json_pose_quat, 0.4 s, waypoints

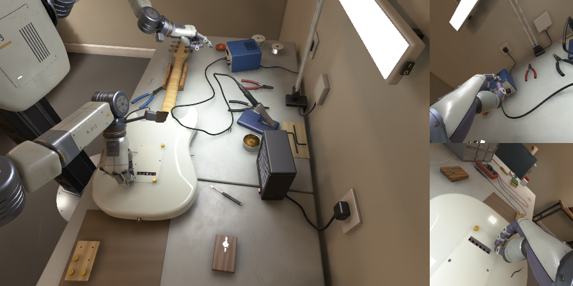R 438 -135 82, 1 0 -100, 31 -95 0, 1, tips 16 38 124, 23 50 123, 7 58 127, -10 43 56, -22 42 51. L 430 465 137, 32 20 -93, -79 -48 -37, 0, tips 33 -78 94, 29 -110 121, 5 -40 64, -10 -37 59, -22 -37 54. Base. Camera 791 -405 716, -19 58 -79, 95 31 0
{"right": {"position": [0.438, -0.135, 0.082], "rotation": [0.001, -0.987, -0.159, -0.007], "gripper": 0.001, "thumb": [0.016, 0.038, 0.124], "index": [0.023, 0.050, 0.123], "middle": [0.007, 0.058, 0.127], "ring": [-0.010, 0.043, 0.056], "little": [-0.022, 0.042, 0.051]}, "left": {"position": [0.430, 0.465, 0.137], "rotation": [0.166, -0.856, 0.480, -0.093], "gripper": 0.000, "thumb": [0.033, -0.078, 0.094], "index": [0.029, -0.110, 0.121], "middle": [0.005, -0.040, 0.064], "ring": [-0.010, -0.037, 0.059], "little": [-0.022, -0.037, 0.054]}, "base": [0.000, 0.000, 0.000]}

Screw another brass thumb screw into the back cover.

{"right": {"gripper": 0.000, "thumb": [0.018, 0.051, 0.120], "index": [0.023, 0.051, 0.124], "middle": [0.005, 0.046, 0.121], "ring": [-0.011, 0.043, 0.056], "little": [-0.021, 0.042, 0.051]}, "left": {"position": [0.429, 0.464, 0.138], "thumb": [0.033, -0.078, 0.095], "index": [0.029, -0.111, 0.121]}}
